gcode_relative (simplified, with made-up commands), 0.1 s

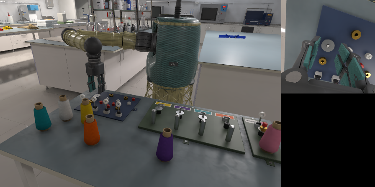R 529 -417 62, 0 0 -100, 21 98 0, 46. Camera 1363 -63 455, -90 -12 -43, -14 99 3

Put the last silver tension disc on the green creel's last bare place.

G91 G1 X0.1 Y-0.5 Z-4.4
